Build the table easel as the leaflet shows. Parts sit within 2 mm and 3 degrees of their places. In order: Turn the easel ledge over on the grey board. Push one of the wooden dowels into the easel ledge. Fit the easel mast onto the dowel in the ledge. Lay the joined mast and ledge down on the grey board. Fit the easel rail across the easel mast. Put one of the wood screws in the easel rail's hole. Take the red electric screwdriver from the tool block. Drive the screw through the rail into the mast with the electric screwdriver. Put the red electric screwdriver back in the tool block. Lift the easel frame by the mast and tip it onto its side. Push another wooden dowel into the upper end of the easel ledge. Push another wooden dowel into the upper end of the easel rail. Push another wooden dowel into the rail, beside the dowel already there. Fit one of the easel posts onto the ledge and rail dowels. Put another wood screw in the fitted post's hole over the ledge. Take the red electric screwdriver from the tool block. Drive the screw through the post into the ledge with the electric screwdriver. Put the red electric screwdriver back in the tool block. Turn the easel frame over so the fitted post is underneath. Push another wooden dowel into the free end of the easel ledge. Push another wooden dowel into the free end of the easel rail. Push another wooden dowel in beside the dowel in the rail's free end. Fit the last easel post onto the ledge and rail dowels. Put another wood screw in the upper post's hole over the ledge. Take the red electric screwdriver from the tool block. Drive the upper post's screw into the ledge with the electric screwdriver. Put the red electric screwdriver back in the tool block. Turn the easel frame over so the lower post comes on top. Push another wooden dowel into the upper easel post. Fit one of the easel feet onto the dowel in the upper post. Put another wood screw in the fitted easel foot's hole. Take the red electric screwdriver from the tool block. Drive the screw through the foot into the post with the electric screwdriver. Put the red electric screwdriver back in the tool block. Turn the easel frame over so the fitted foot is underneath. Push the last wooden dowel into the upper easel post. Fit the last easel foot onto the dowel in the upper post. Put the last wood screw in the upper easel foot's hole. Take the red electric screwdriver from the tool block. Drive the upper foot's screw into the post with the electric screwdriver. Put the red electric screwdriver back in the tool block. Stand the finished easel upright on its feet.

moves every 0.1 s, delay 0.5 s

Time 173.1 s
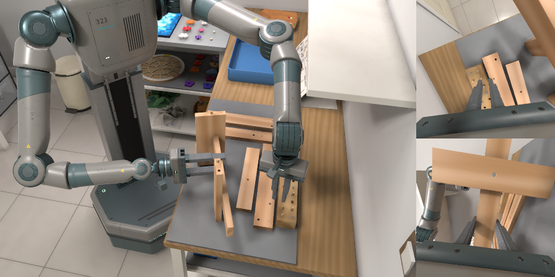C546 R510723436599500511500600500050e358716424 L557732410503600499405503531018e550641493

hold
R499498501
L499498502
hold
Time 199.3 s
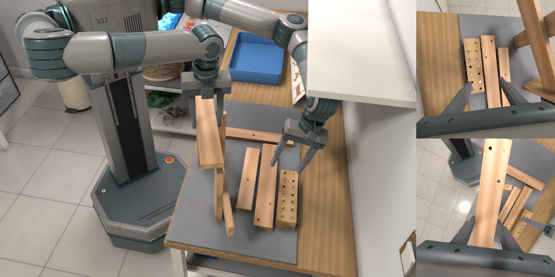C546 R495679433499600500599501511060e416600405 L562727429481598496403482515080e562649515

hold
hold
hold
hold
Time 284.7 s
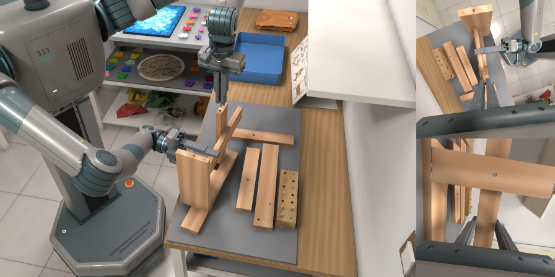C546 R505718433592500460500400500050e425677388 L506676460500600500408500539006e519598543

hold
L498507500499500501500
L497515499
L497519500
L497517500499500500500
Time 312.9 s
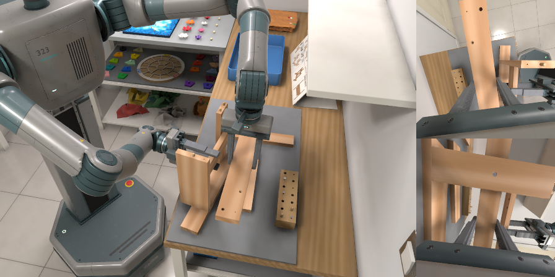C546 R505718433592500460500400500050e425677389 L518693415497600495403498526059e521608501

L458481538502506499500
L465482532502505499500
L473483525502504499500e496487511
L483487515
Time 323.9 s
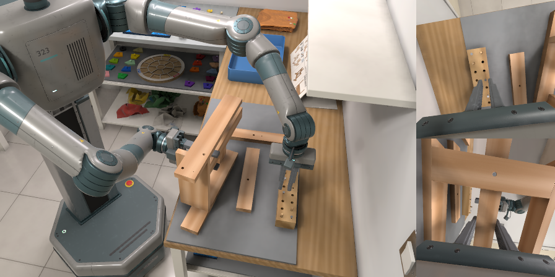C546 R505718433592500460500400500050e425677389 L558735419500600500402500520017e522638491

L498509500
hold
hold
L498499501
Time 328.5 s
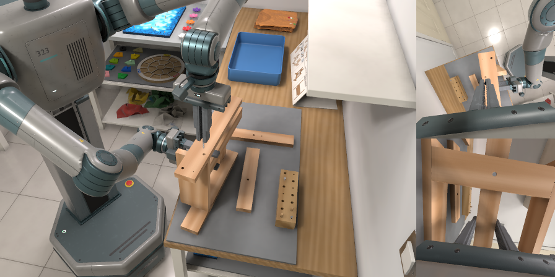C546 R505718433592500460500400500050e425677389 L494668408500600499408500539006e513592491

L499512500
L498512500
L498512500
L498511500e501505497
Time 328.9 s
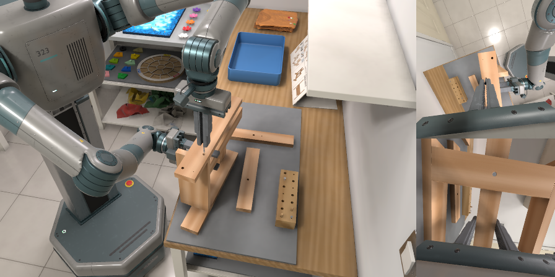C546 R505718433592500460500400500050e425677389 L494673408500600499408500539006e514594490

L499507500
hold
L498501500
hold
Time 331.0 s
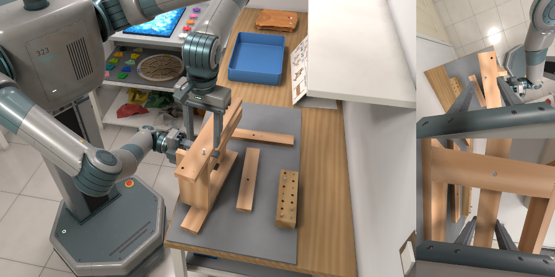C546 R505718433592500460500400500050e425677389 L494670408500600499408500539065e513592491

R497498497 B499503500
R497498496 B499504500
R497498496 B499504500
R497498495 B498505500
R496498494 B498506500
R495498493 B498507500
R495498492 B497507500
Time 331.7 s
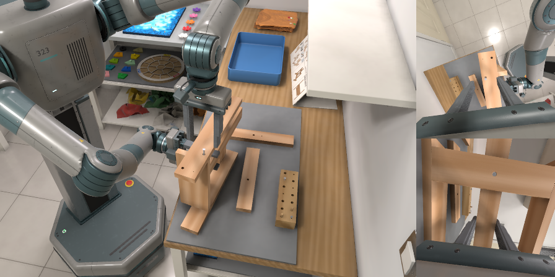C546 R505718433592500460500400500050e425677389 L494670409500600499408500539065e513592492

R495498491 B497508500
R495498490 B497509500
R494498490 B497509500
R494498489 B496510500
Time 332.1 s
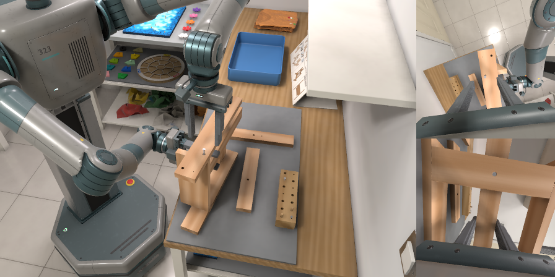C546 R505718433592500460500400500050e425676389 L495670411500600499408500539065e514593494

R494498488 B496511500
R493498487 B496512500
R493498487 B495512500
R493498486 L499499501 B495512500
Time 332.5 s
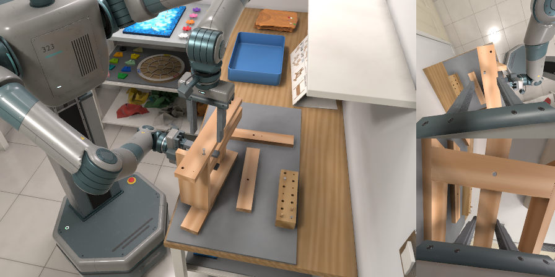C546 R505718433592500460500400500050e425675389 L496670414500600499408500539065e516593497

R492498485 B495513500
R491498484 B495514500
R491498484 B495515500
R491498483 B495515500
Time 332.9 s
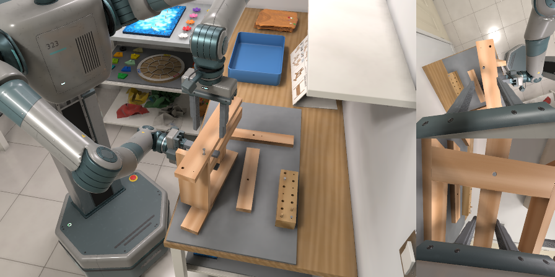C546 R505718433592500460500400500050e425674390 L498670419500600499408500539065e518593502

R491498483 B495515500
R491498482 B494515500
R491498482 B494515500
R491498481 B494516500
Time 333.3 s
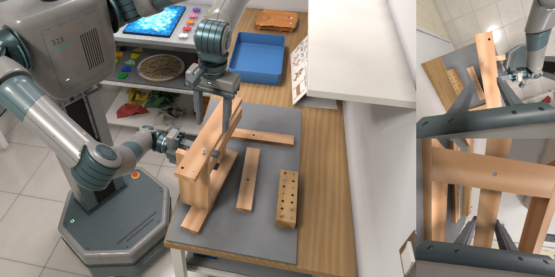C546 R505718433592500460500400500050e424673391 L501670424500600499408500539065e520593508

R490498481 B494517500
R490498481 B494517500
R490498481 B494517499
R490498481 B494517500
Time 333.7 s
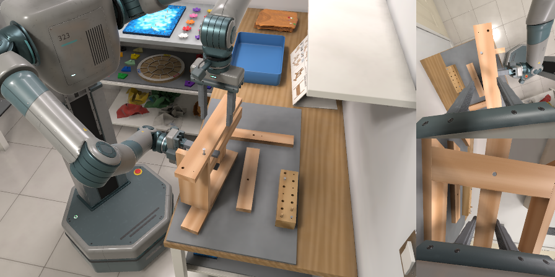C546 R505718433592500460500400500050e424671392 L503670431500600499408500539065e523593514

R490498480 B494517500
R490498480 B494517500
R490498480 B494517500
R490498479 B494517500
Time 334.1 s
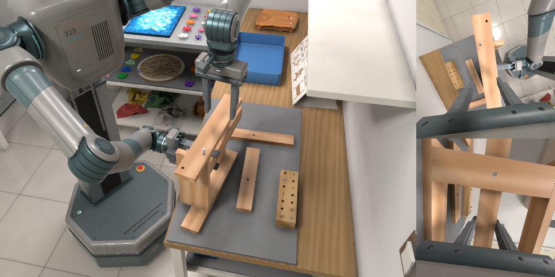C546 R505718433592500460500400500050e422669394 L506670438500600499408500539065e526593521

R490498480e489492488 B494517500
R490498480e490492489 B494517500
R490498480 B494516500
R490498480 B494516499
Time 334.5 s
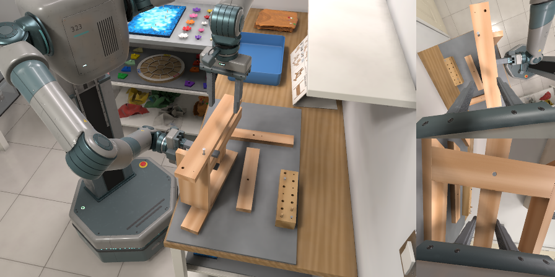C546 R505718433592500461500400500050e421667396 L509670444500600499408500539065e529593528

R490498480 B494516499
R490498480 B494516500
R490498480 B494516500
R490498481 B494516500
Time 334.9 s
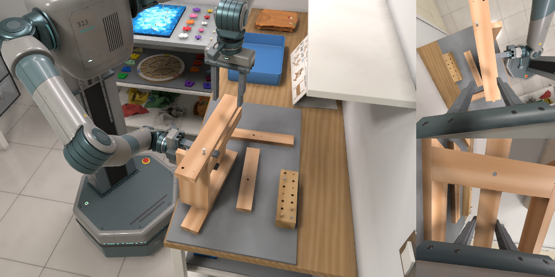C546 R505718433592500461500400500050e420664399 L512670451500600499408500539065e532593535

R491498481 B495515500
R491498482 B495514500
R491498483 B495514500
R491498483 B495514500
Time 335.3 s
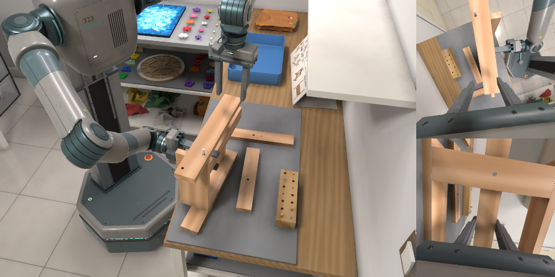C546 R504718433592500461500400500050e418662401 L514670458500600499408500539065e534593541

R492498484 B495513500
R492498485e492494494 B495513500
R492498485e492494494 B496512500
R492498486e493495495 B496511500
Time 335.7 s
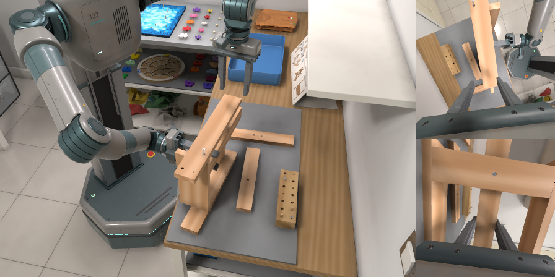C546 R504718433592500461500400500050e416660404 L517670464500600499408500540065e537593547

R493498487 B496510500
R493498487 B496510500
R493498488 B497510499
R494498489 B497509500
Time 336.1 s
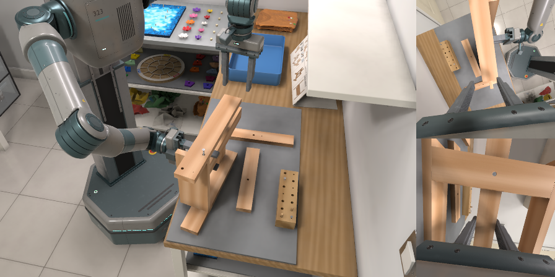C546 R504718433592500461500400500050e415658406 L519670469500600499408500540065e539593553

R495498490 B497508500
R495498492 B498507500
R496498493 B498506500
R496498493 B498505500
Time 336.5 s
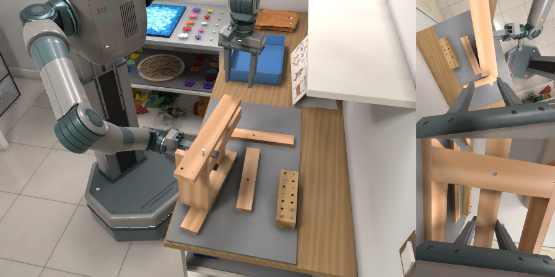C546 R504718433592500461500400500050e414656409 L521670474500600499408500540065e541593557

R497498494 B498505500
R497498495 B499504500
R497498496 B499503500
R498498497 B499502500
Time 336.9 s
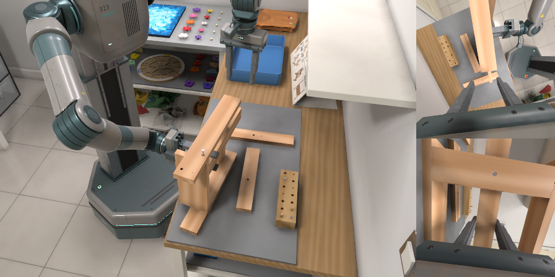C546 R504718432592500460500400500050e413655410 L522670477500600499408500540065e542593560

R498498497
hold
hold
hold
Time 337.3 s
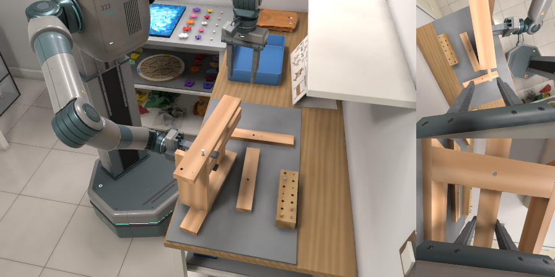C546 R504718432592500460500400500050e412655411 L523670479500600499408500540065e543593561

hold
hold
R499497501500500500500 L506502517497491503500
L513506533494481507500
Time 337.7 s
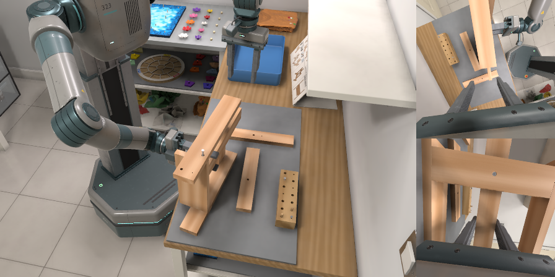C546 R504718432592500460500400500050e412655411 L523670479500600499408500540065e543593562

L519509549491472511500
L520511555490467513500
L520511556490465514500e518524588
L519512554490465515500e511526590
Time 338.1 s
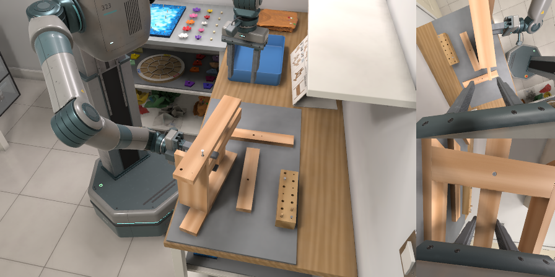C546 R504718432592500460500400500050e412655411 L523670479499600499407500538065e543593563

L518511553489465515500
L518511553489466516500
L520511554489466516500
L521511554490466517500
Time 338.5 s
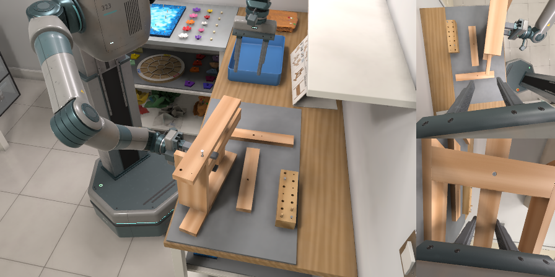C546 R504718432592500460500400500050e411654411 L530674497488598485401489503065e551599591

L521511553490466517500
L522510553490466517500
L522510553490467517500
L524509554490467517500
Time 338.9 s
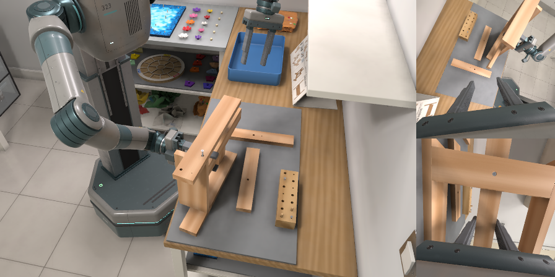C546 R504718432592500460500400500050e411654411 L537678515481592465411469466065e551611624

L524509554490467518500
L526508554490466518500
L527507555490466518500e447533551
L528507555490467518500e447532545
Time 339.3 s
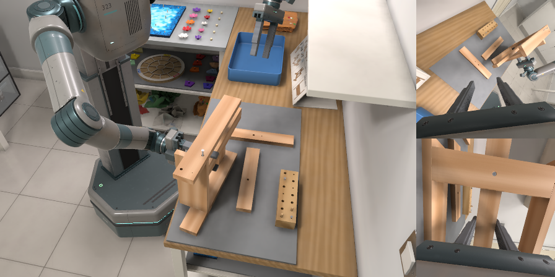C546 R504718432592500460500400500050e412655411 L545682533481582446440447440065e539626654

L529506556490467518500e448530538
L530507557490467519500e450526532
L531506557491467519500e453522527
L532506558491467519500
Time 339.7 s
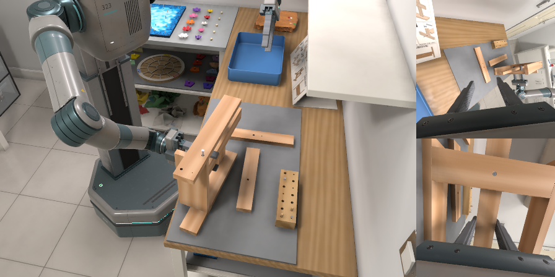C546 R504718432592500460500400500050e412655411 L554685552490571430481430432065e521638675

L533506559491467519500
L534505560491467519500e466508515
L535505561492467520500e471506512
L536504562492467520500
